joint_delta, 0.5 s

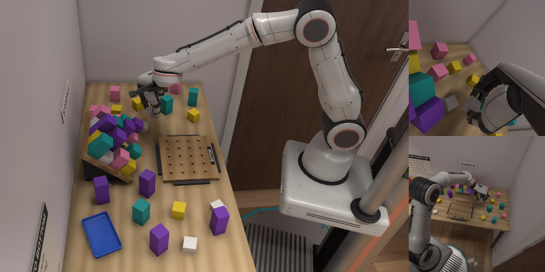R joints -6 26 100 -67 57 69, 683 -69 89, -10 -15 -98, 67 -74 4, 30, tips 21 40 176, 34 91 178, 9 92 177, -15 61 79, -31 60 72. Torso joints 457. Base. Camera 381 932 892, 8 -75 -66, -97 -20 12

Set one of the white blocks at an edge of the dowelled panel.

R382496517506714620485t503530490i498485495m500486494r500501500l501500500 B500500500
